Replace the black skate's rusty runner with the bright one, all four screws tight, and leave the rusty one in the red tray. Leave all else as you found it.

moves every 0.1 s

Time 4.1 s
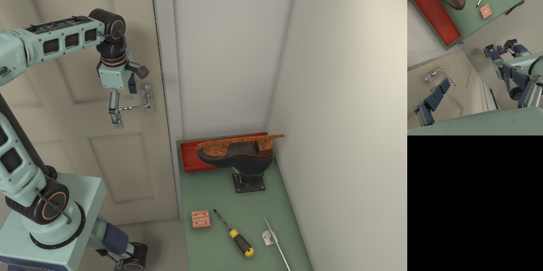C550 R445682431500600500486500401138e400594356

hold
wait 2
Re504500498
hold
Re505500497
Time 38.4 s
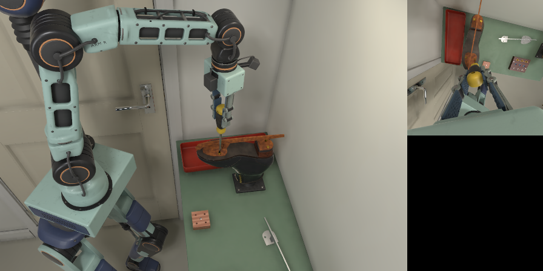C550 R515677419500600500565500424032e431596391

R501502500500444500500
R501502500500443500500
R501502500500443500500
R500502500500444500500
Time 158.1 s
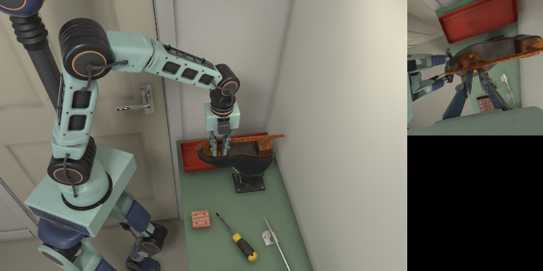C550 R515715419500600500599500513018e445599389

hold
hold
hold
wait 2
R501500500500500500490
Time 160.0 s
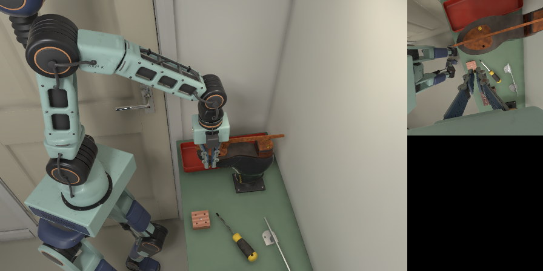C550 R506711401500600500599500513008e431596386

R487539477
R491546483
R493546485
R493547486
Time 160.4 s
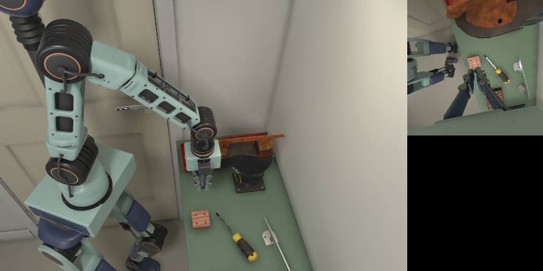C550 R501730393500600500599500513008e439598384

R493547487
R493547487e535514497
R493546486
R494545488
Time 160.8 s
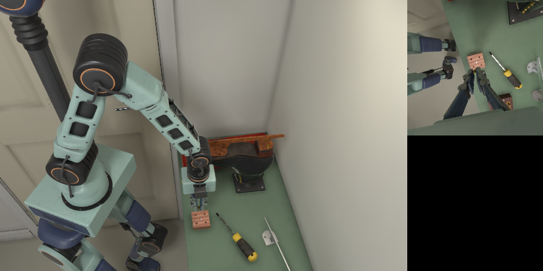C550 R498752387500600500599500513008e455604381

R495542490
R496534494
R499521498
R500510500
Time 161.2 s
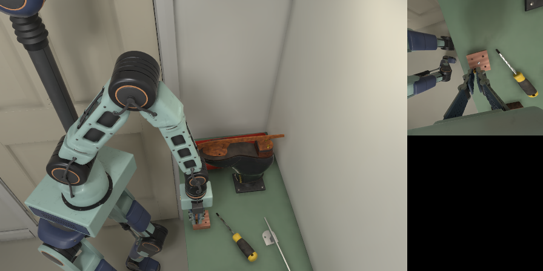C550 R496767384500600500599500513008e469612380

R501503500
hold
hold
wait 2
R500501499
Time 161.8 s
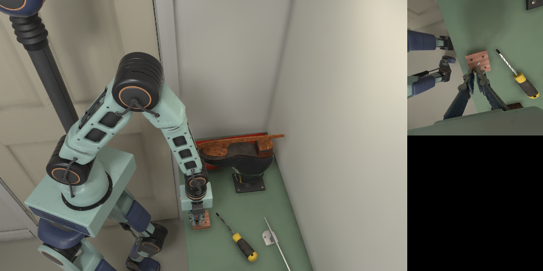C550 R497768384500600500599500513008e469613381

R500503499
R500503500
R500504500
R500505500
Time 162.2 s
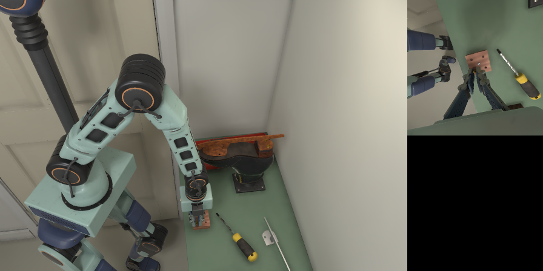C550 R497769384500600500599500513008e471614381

hold
hold
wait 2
R500499500500500500510
hold
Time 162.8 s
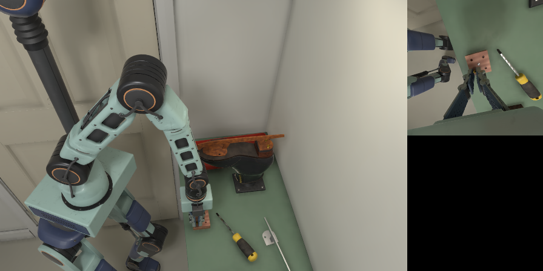C550 R497770384500600500599500513009e471614381

hold
hold
hold
R500502500
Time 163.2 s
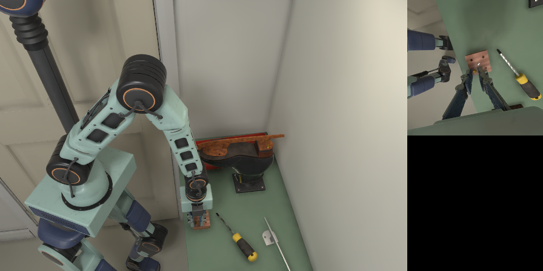C550 R497769384500600500599500513019e471614381

R500504500
hold
hold
hold
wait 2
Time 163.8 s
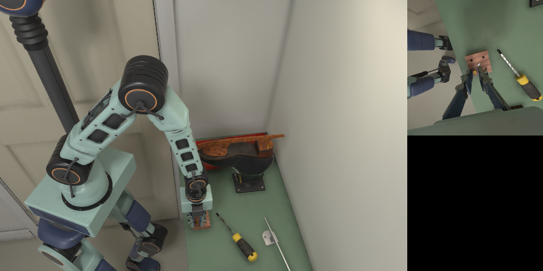C550 R497770384500600500599500513019e472615381

R500490500
R500478501
R501464504
R502454508
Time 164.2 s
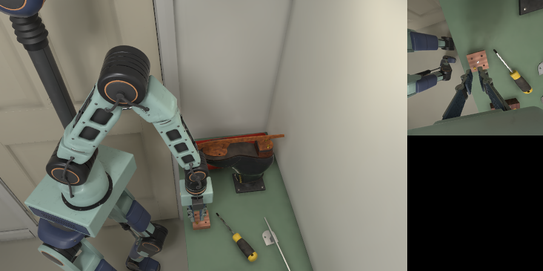C550 R497758385500600500599500512019e463609380

R503449511
R504449513
R505449513
R505449513
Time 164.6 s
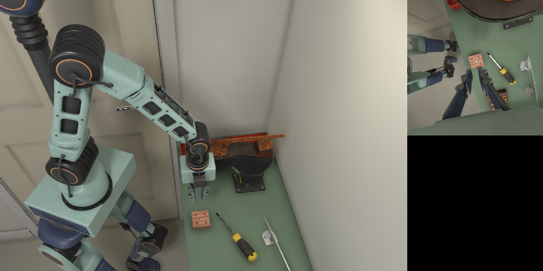C550 R499735390501600499599499513019e443599382

R505449513
R505448514
R505448514
R506448516
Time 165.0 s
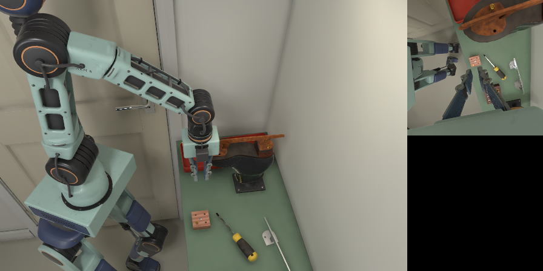C550 R501712396501600499599500513019e428595386

R509454523
R512464532
R515479542
R517493548
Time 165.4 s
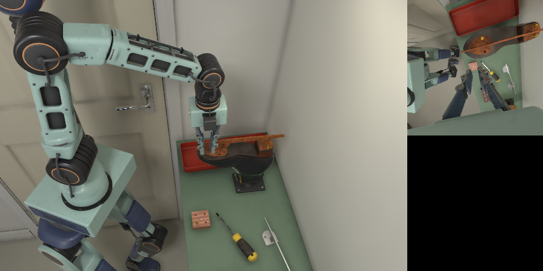C550 R506699412500600499599500513019e426595387

R519499551
R518502548
R513509536
R509518523501500499500
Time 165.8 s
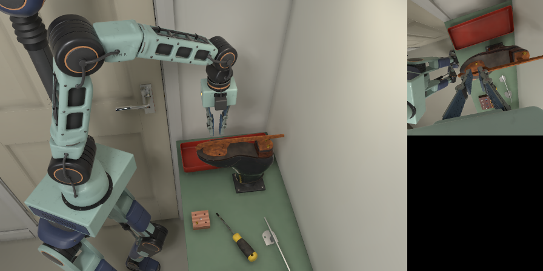C550 R513702430499600499599501513019e440598390

R505528509
R501533500e512504505
R501526497
R500516498
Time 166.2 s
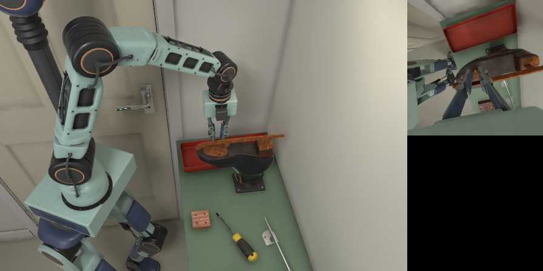C550 R514714431500600500599500513019e447600392

R500507499
hold
hold
R500500500
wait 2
R500501500
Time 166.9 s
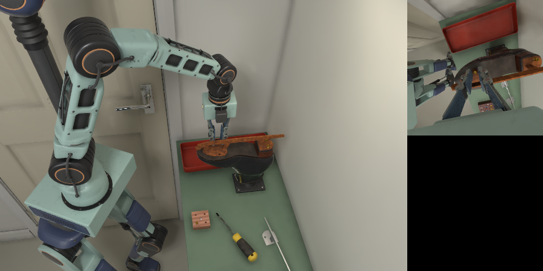C550 R514715431500600500599500513019e447600392

R500501500500500500489
R500501500
hold
hold
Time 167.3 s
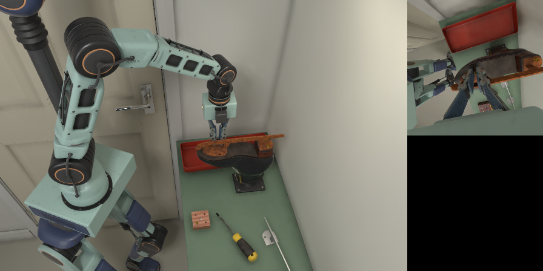C550 R514716431500600500599500513009e447600392

hold
R500498500
R500494500
R500487501
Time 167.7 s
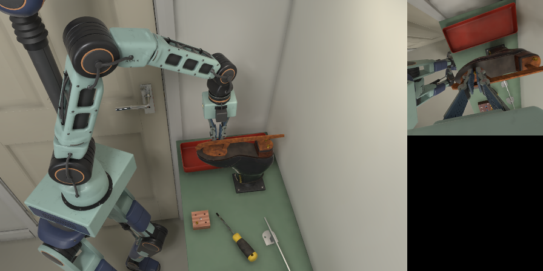C550 R514714431500600500599500513008e447600392

R499480502
R498471502
R497466499
R492475487
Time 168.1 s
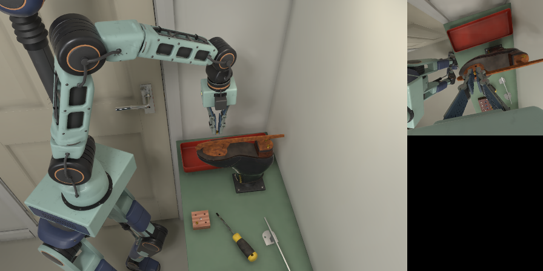C550 R513701430501600500599499513008e441598391

R487489473
R483497462
R480499456
R479502454
